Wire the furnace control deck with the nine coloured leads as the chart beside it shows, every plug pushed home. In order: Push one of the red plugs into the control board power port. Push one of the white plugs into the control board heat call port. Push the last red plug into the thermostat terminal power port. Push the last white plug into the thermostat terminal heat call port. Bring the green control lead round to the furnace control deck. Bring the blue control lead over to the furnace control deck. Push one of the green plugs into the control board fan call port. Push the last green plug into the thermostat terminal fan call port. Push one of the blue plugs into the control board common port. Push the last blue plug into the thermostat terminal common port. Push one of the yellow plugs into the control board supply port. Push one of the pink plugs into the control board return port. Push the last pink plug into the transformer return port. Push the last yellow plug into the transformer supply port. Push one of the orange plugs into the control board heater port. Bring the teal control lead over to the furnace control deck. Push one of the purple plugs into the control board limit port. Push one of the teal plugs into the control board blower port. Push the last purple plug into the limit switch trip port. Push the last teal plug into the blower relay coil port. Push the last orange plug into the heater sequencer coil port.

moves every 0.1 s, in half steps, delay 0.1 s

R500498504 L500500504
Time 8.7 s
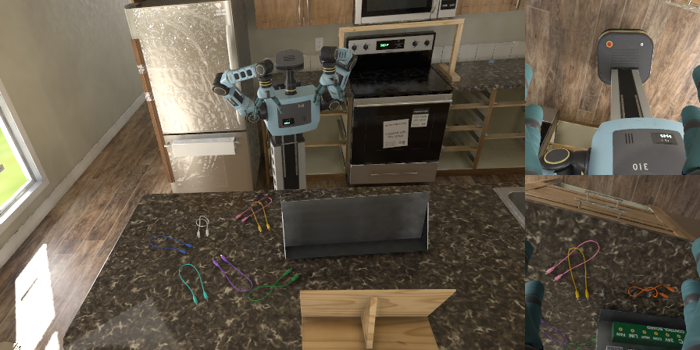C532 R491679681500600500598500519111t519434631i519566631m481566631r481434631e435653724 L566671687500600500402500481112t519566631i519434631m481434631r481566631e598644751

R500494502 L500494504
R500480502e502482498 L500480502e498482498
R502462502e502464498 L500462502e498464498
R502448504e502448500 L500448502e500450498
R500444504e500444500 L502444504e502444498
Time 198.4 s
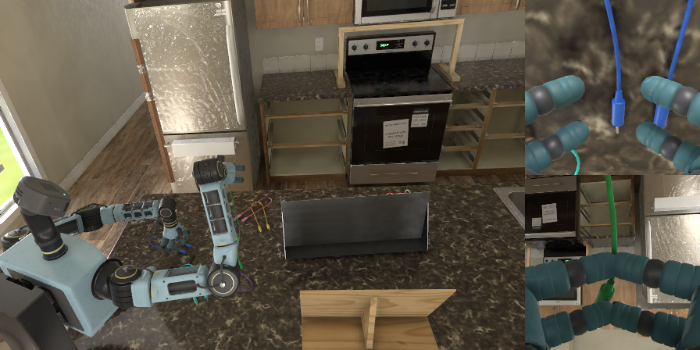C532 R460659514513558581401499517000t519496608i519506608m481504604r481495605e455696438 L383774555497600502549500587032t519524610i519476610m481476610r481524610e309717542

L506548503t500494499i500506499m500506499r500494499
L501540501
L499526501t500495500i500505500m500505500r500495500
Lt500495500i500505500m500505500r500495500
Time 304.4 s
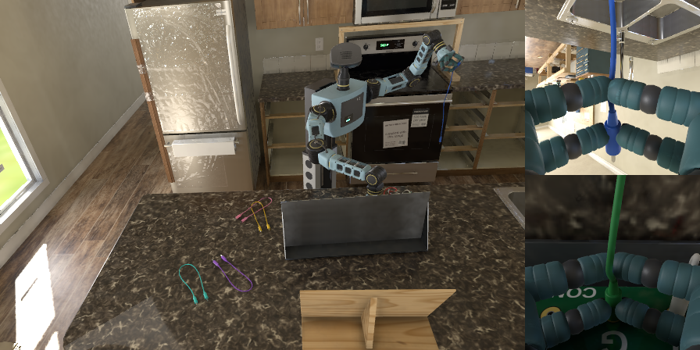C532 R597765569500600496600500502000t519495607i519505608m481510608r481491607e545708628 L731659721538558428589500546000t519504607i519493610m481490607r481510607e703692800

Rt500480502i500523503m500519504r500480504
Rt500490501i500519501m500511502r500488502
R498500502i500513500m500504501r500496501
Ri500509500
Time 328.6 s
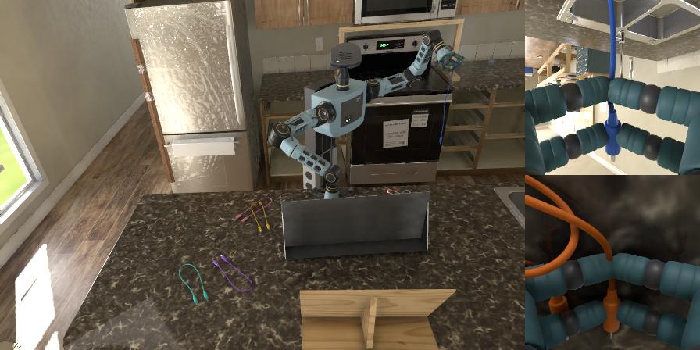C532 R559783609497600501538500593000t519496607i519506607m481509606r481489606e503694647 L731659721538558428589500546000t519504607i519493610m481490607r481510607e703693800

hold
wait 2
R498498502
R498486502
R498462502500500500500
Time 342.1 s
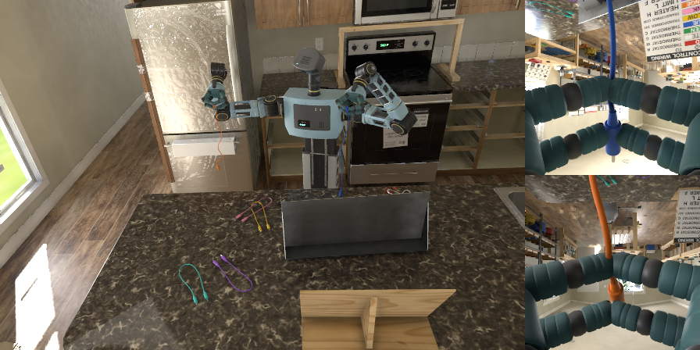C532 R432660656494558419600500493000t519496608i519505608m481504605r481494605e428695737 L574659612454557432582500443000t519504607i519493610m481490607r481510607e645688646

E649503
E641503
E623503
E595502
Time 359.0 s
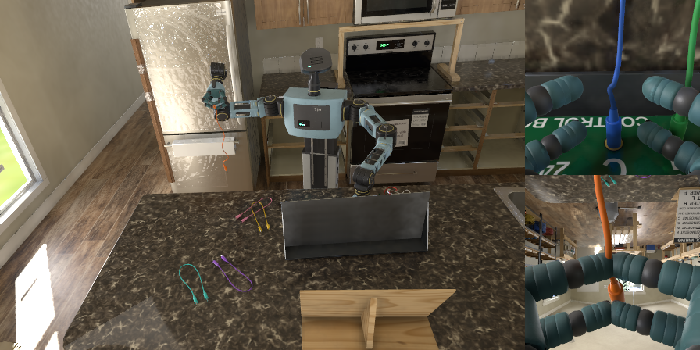C532 R432660656494558419600500493000t519496608i519505608m481504605r481494605e428695737 L584763571500600499600500498036t519526610i519474610m481474610r481526610e625699637

L480458588502542500500
L469478597504566501500
L457498599504586501500e527496510
L449512598506600501500e513500506
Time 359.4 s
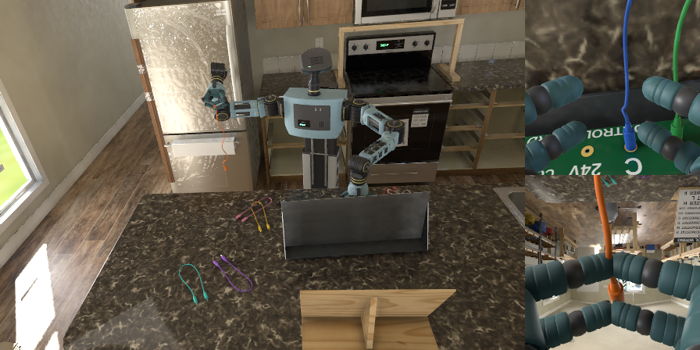C532 R432660657494558419600500493000t519496608i519505608m481504605r481494605e428695737 L582756583500600498598499479036t519526610i519474610m481474610r481526610e634697640

L443522595506606499500e500504500
L439526595506610499500e492508497
L438530591504612499500e481510491
L438532587504608499500e473508488
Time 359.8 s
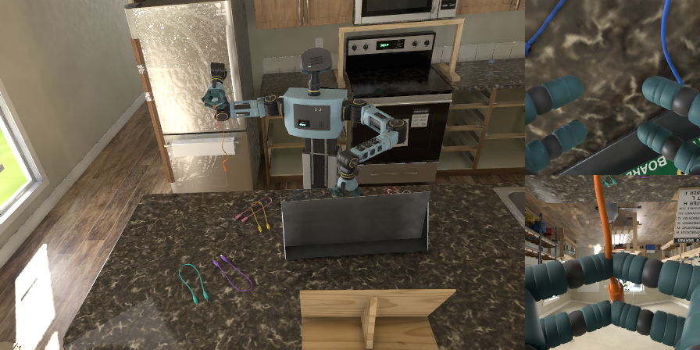C532 R432660656494558419600500493000t519496608i519505608m481504605r481494605e428695737 L573759598501600500572500430036t519526610i519474610m481474610r481526610e636697640

L441538579504600499500e469512488
L451548566502584498500
L463554552502562498500
L477554533500540498500
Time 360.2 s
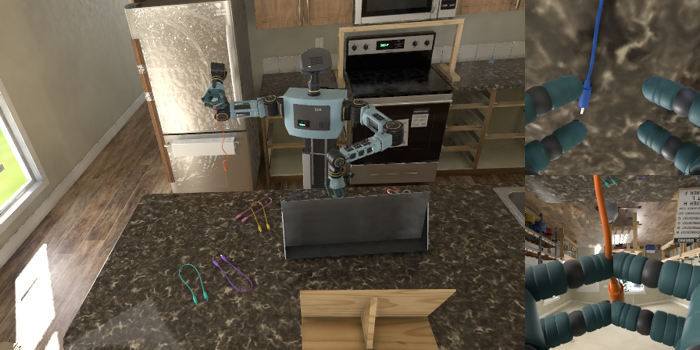C532 R431660656494558419600500493000t519496608i519505608m481504605r481494605e428695737 L563765611503600501523500403036t519526610i519474610m481474610r481526610e632699639

L487544519
L497528510
hold
L502504502
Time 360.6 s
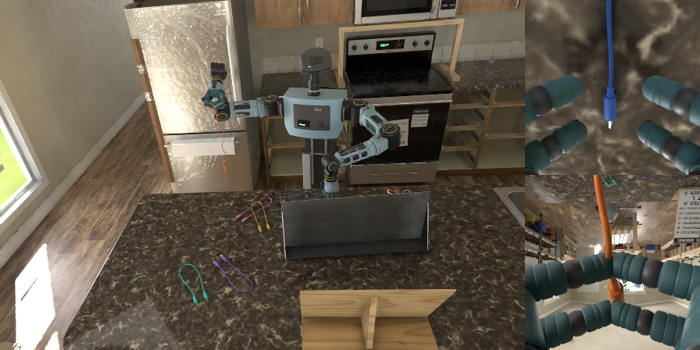C532 R431660656494558419600500493000t519496608i519505608m481504605r481494605e428695737 L560772615504600501506500400036t519526610i519474610m481474610r481526610e629702638

L502500500500500502500
L502500500
hold
L502508502t500496499i500504499m500504499r500496499
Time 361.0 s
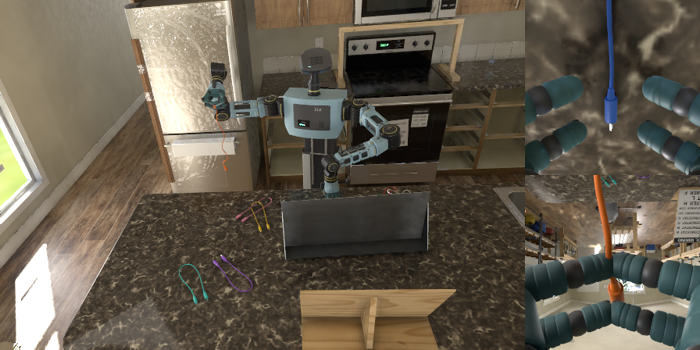C532 R432660657494558419600500493000t519496608i519505608m481504605r481494605e428695737 L560773615503600500505500400036t519526610i519474610m481474610r481526610e629702638

L500526502
L497544504
L496552503t500494499i500506499m500506499r500495499
L496550503m500506499r500494499
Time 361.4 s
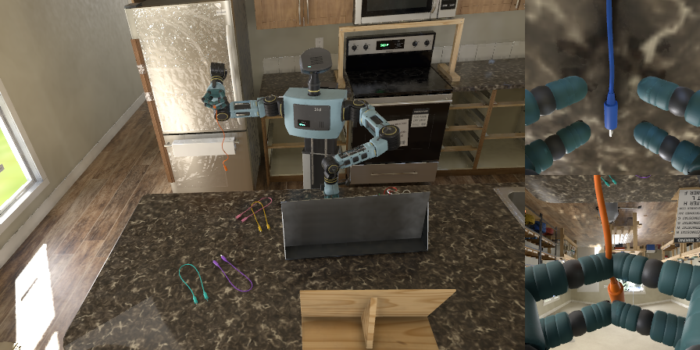C532 R432660657494558419600500493000t519496608i519505608m481504605r481494605e428695737 L560776615503600501506500400029t519522610i519477609m481477610r481523610e629704638

L498540502t500495500i500505500
L500530502t500495500i500505500m500505500r500495500
Lt500495500i500505500m500505500r500495500
Lt500495500i500505500r500496501
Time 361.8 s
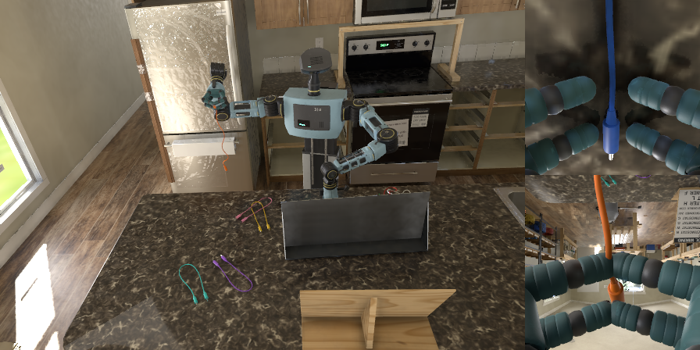C532 R432660657494558419600500493000t519496608i519505608m481504605r481494605e428695737 L559783615503600501506500400017t519516609i519483609m481483608r481517608e627707638

Lt500495500i500505500m500504501r500496501
Lt500496501i500504501m500503502r500497502
L504512501t500496501i500504501m500498502r500502502
Lt500496501i500504501
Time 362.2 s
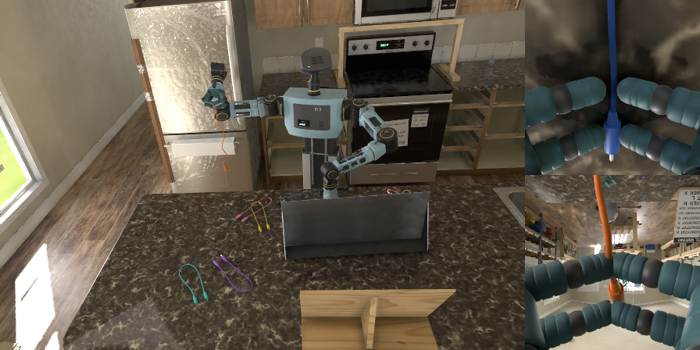C532 R431660657494558419600500493000t519496608i519505608m481504605r481494605e428695737 L558783615503600500506500400005t519510608i519489608m481488607r481512607e627707638

Lt500496501i500504501
Lt500496501i500504501
Lt500496501i500504501
Lt500499499i500502499m500501500r500499500
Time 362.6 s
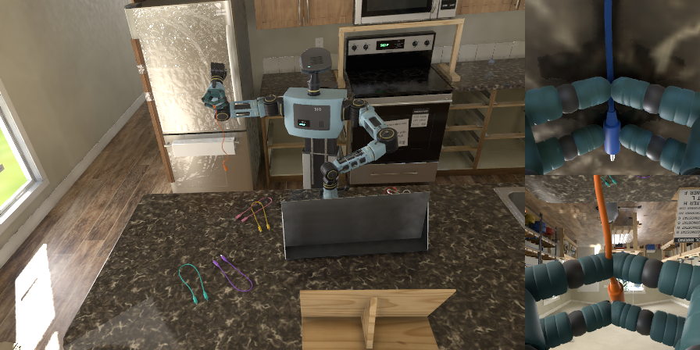C532 R431660657494558419600500493000t519496608i519505608m481504605r481494605e428695737 L558783615503600500506500400000t519506609i519492608m481487607r481513607e627707638

Lt500494495i500511492m500510494r500490494
Lt500489490i500517484m500517487r500483487
Lt500487488i500520481m500519484r500481484
Li500519483m500517486r500483486
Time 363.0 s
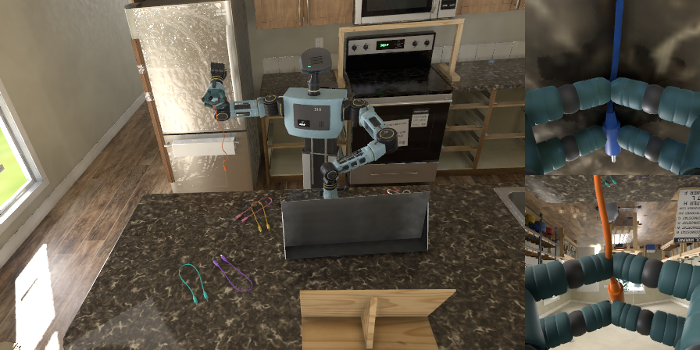C532 R431660657494558419600500493000t519496608i519505608m481504605r481494605e428695737 L558783615503600500506500400000t519505607i519493607m481489606r481510606e627707638

Lt500488490
Li500517484
hold
hold
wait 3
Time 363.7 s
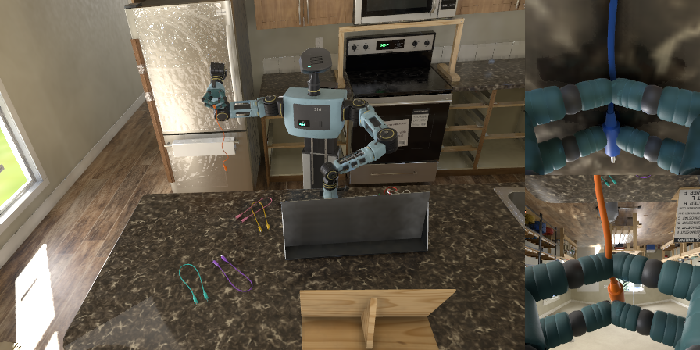C532 R431660657494558419600500493000t519496608i519505608m481504605r481494605e428695737 L558783615503600500506500400000t519504607i519494607m481490605r481510605e627707638

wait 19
L506500501
L510490499
L521468495
L534440488500496500500
L549410478500488502500m500517486e547458512
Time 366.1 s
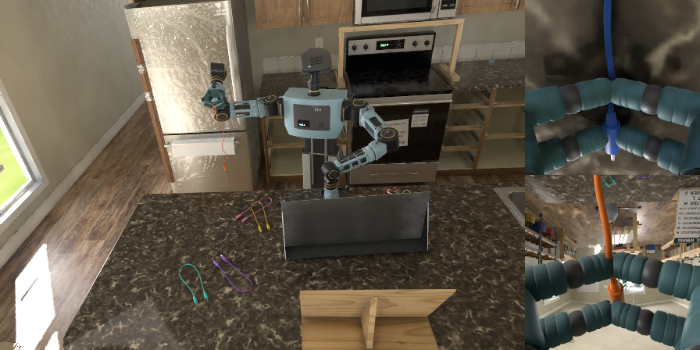C532 R431660656494558419600500493000t519496608i519505608m481504605r481494605e428695737 L560781614503600500506500400000t519504607i519494607m481490606r481510606e628706638

L560390472500478502500i500518483e554452517
L565376464499466504500e558450522
L568368459499456506500m500517485r500483485e551452527
L566364456497450506500
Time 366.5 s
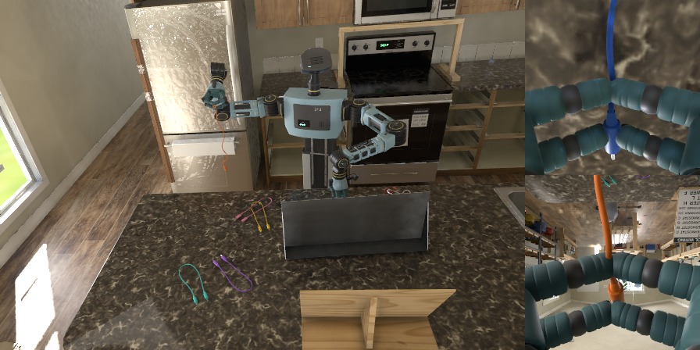C532 R432660657494558419600500493000t519496608i519505608m481504605r481494605e428695737 L569764609501600500519500402000t519504607i519494607m481490606r481510606e637699641

L566362456497444506500
L570368457495440505500
L578380460497436504500
L594404464498428502500
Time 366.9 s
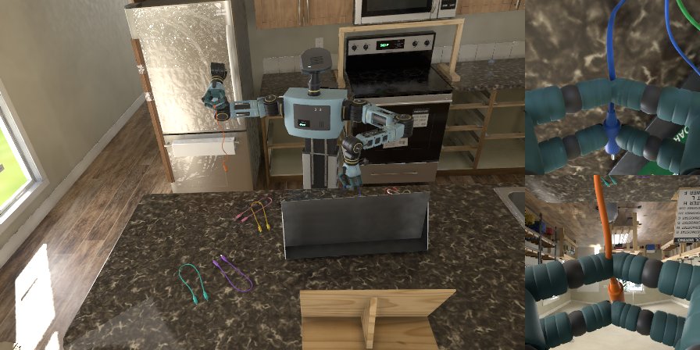C532 R432660656494558419600500493000t519496608i519505608m481504605r481494605e428695737 L580743602498600498547499412000t519504607i519494607m481490606r481510606e644693645

L609430466500420500500
L629460471502410498500
L643482472504402497500e547500541
L647498471506400497500e541502538
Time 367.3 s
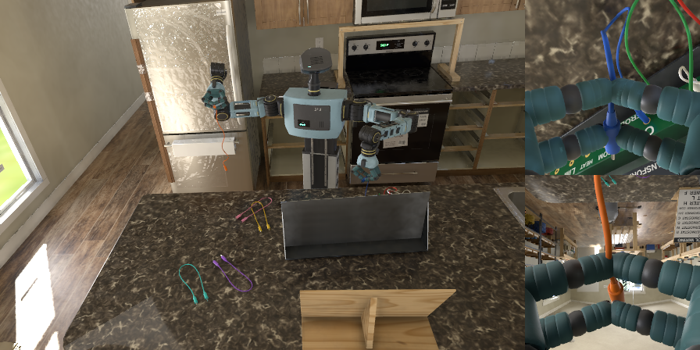C532 R432660656494558419600500493000t519496608i519505608m481504605r481494605e428695737 L597732596498600497581499441000t519504607i519494607m481490606r481510606e651690650

L640506466506406497500e530502530
L619514451504420499500e511502511
L593520436504436499500
L560524425502458498500
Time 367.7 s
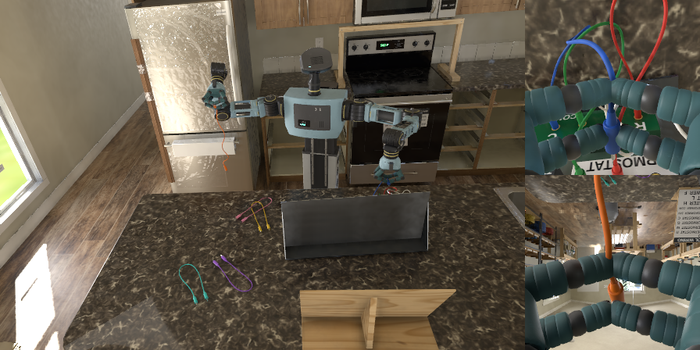C532 R432660657494558419600500493000t519496608i519505608m481504605r481494605e428695737 L618733590499600500599500486000t519504607i519494607m481490606r481510606e657691655

L532526426
L514522439498490498500
L505514458
hold
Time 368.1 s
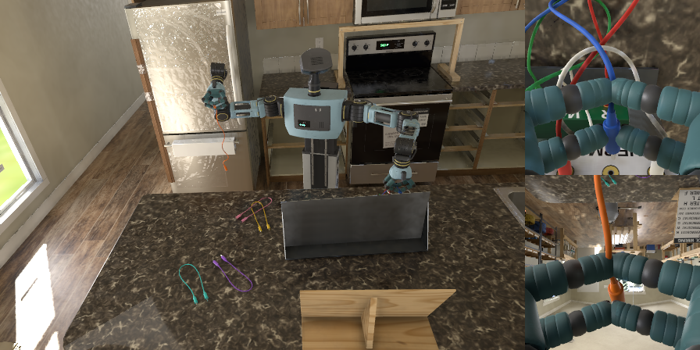C532 R432660656494558419600500493000t519496608i519505608m481504605r481494605e428695737 L624737578500600502600500501000t519504607i519494607m481490606r481510606e651691650

L501502492
hold
hold
hold
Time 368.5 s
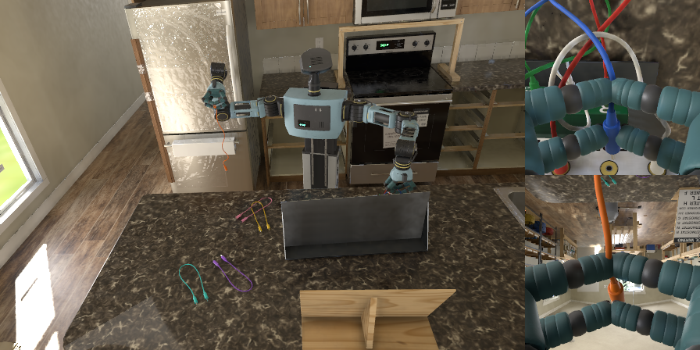C532 R432660657494558419600500493000t519496608i519505608m481504605r481494605e428695737 L624737577500600501600500501000t519504607i519494607m481490606r481510606e649691648

hold
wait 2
L500498502
hold
hold
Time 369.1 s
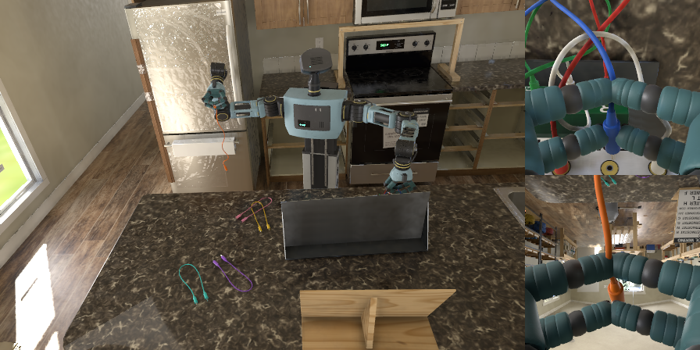C532 R432660656494558419600500493000t519496608i519505608m481504605r481494605e428695737 L624738576500600501600500501000t519504607i519494607m481490606r481510606e649691648

hold
hold
hold
L501496494502504500500
L502492488506508501500
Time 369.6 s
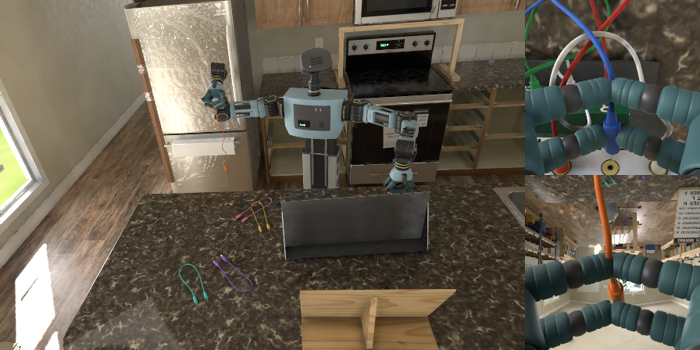C532 R432660656494558419600500493000t519496608i519505608m481504605r481494605e428695737 L624738576500600501600500501000t519504607i519494607m481490606r481510606e649691648

L500496484
L498502484502506498500
L500506486
L502508488
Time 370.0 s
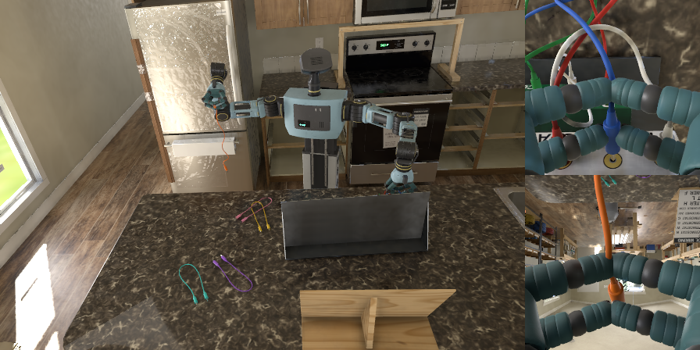C532 R432660656494558419600500493000t519496608i519505608m481504605r481494605e428695737 L624737573500600503600500497000t519504607i519494607m481490606r481510606e645691646

L502504488
L500500488
L500498486
L500498484
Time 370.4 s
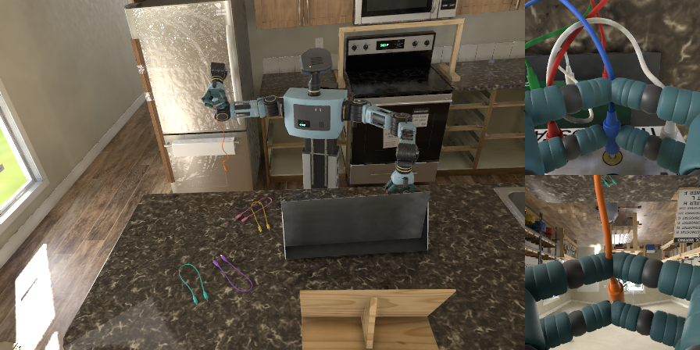C532 R432660657494558419600500493000t519496608i519505608m481504605r481494605e428695737 L624738572501600503600499496000t519504607i519494607m481490606r481510606e642691644

L501500480
L501500480
L501500480
L501502478m500516486r500484486
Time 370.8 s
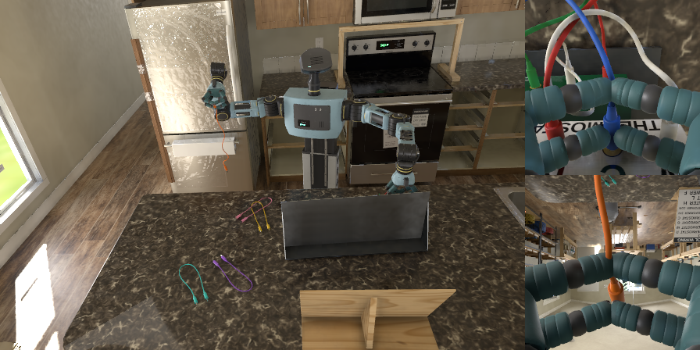C532 R432660657494558418600500493000t519496608i519505608m481504605r481494605e428695737 L624737570501600503600499497000t519505608i519494608m481491606r481509606e639691642

hold
hold
L501502494m500517485
L502504500t500487489r500483485
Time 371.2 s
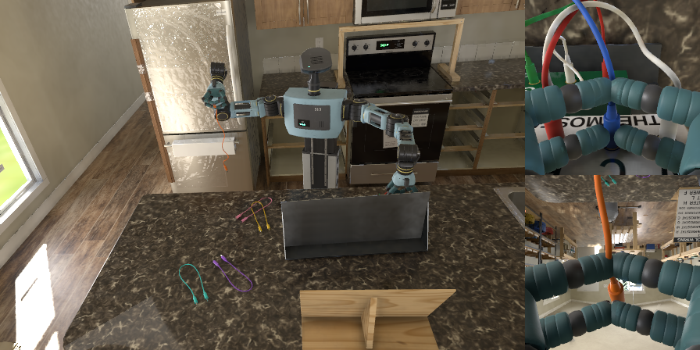C532 R432660658494558418600500493000t519496608i519505608m481504605r481494605e428695736 L624737568501600502600499497000t519505608i519494608m481491606r481509607e637691641

L501504504
L501504506
hold
hold
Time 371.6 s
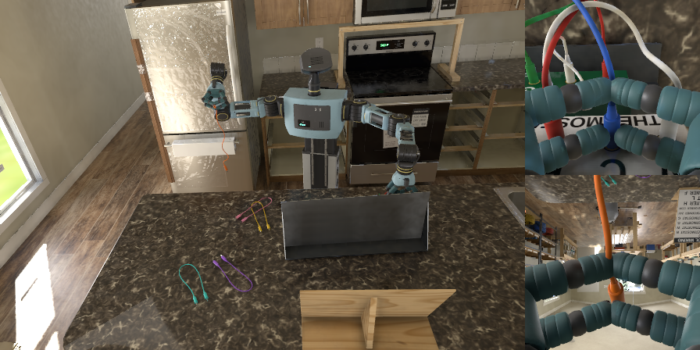C532 R432660656494558419600500493000t519496608i519505608m481504605r481494605e428695737 L624737569501600502600499497000t519504608i519494608m481491607r481509607e639690642

hold
hold
L502498502500500500500
Li500519481
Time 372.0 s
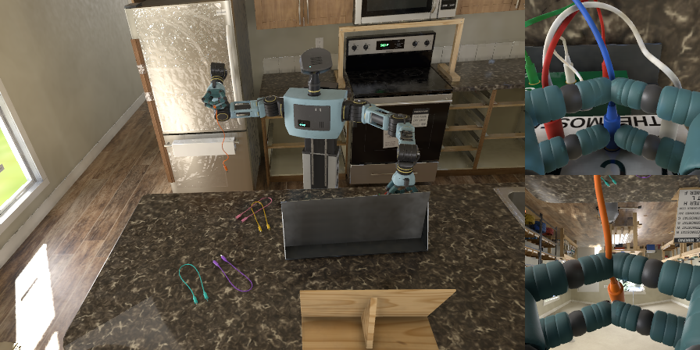C532 R432660656494558419600500493000t519496608i519505608m481504605r481494605e428695737 L624737569501600502600499497000t519504608i519494608m481491607r481509607e639691642

hold
Lr500483484
hold
L499502504t500492492i500514487m500513489r500488489
L499502504502500500500t500506499i500498497m500499498r500501498
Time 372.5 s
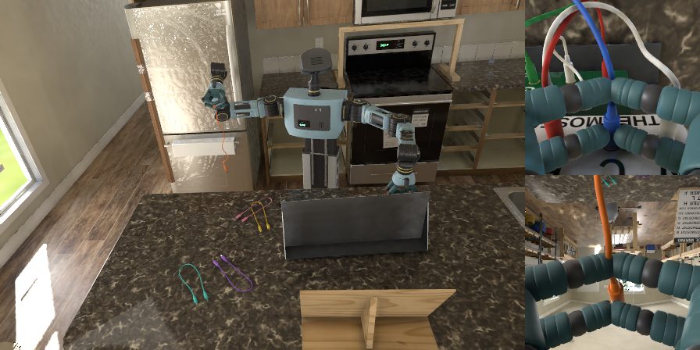C532 R432660656494558419600500493000t519496608i519505608m481504605r481494605e428695737 L624737569501600502600499497000t519505608i519494608m481491607r481509607e639690642

L499504504t500518502i500483502m500486503r500514503
Li500479503m500483504r500518504
Lt500516502m500482504r500519504
Lt500508501i500491501m500491502r500509502
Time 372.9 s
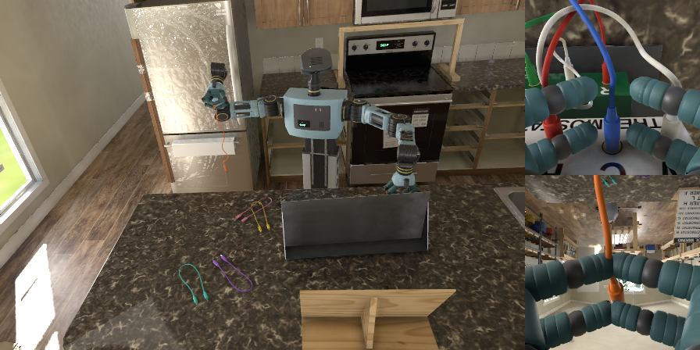C532 R432660656494558419600500493000t519496608i519505608m481504605r481494605e428695737 L624738569501600503600499497024t519520609i519480610m481479609r481521609e639691642

hold
L501500504m500497501r500502501
hold
Lm500497501
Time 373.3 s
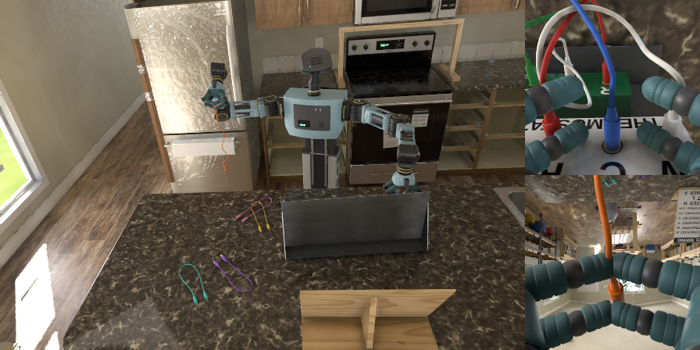C532 R432660656494558419600500493000t519496608i519505608m481504605r481494605e428695737 L624738569501600503600499497035t519526610i519474610m481475609r481525610e639691642

L501492508
L500482514m500496501
L500464530500502500500m500497501r500502501
L497448550500506502500m500499500r500501500
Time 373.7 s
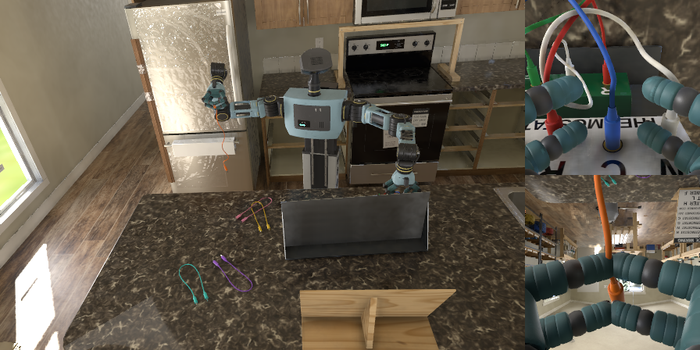C532 R432660656494558419600500493000t519496608i519505608m481504605r481494605e428695737 L624736570501600503600499497035t519526610i519474610m481474610r481526610e640690643

L490440573500512502500r500500499
L484442589498518502500m500500499r500500499
L481458586498522502500m500501500
L478474572500522502500m500500501
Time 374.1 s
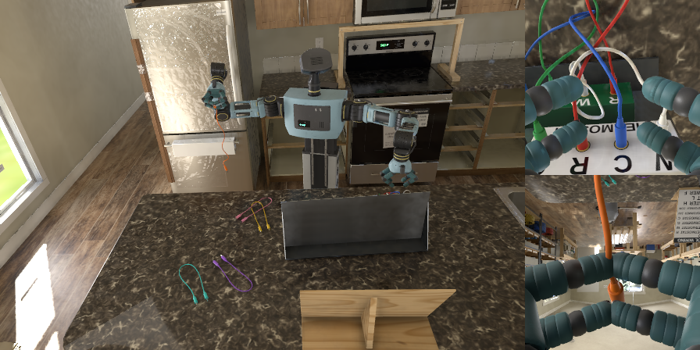C532 R432660656494558419600500493000t519496608i519505608m481504605r481494605e428695737 L622728581501600501600500490035t519526610i519474610m481474610r481526610e649689648

L484488548502516502500m500500501r500501500
L488494527502510502500
L494498511
hold
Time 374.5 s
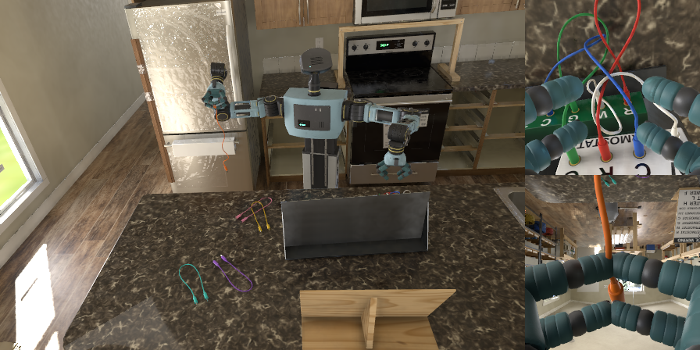C532 R432660656494558419600500493000t519496608i519505608m481504605r481494605e428695737 L619726588500600501598500482035t519526610i519474610m481474611r481525610e654689653

hold
hold
B501498499
B503491497
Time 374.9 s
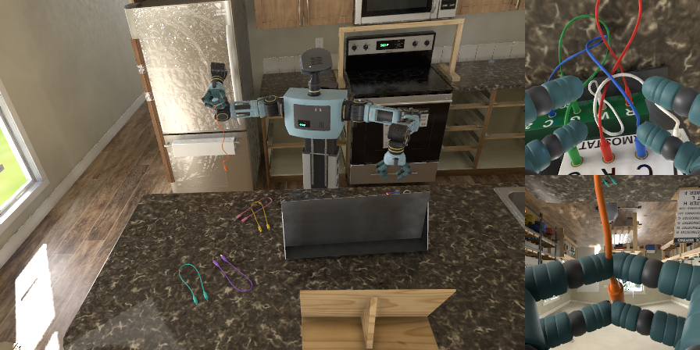C532 R432660656494558419600500493000t519496608i519505608m481504605r481494605e428695737 L619726588500600501598501481035t519526610i519474610m481474611r481525610e654690653

B506479494
B510467491
B513456488
B515449486
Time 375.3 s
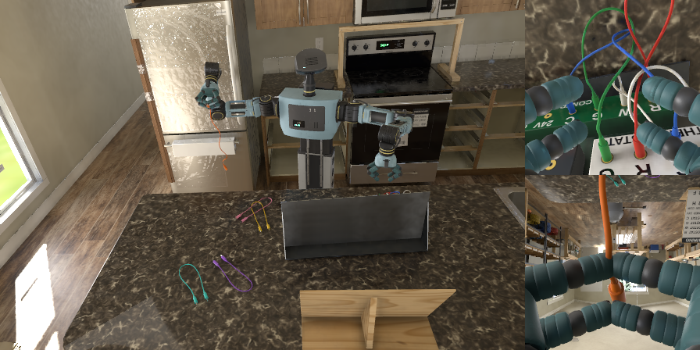C532 R420659659492558419600501490000t519496608i519505608m481504605r481494605e419695740 L606726587499600501598501479035t519526610i519474610m481474611r481525610e644689652

B517444484
B517442484
B517443484
B516447485
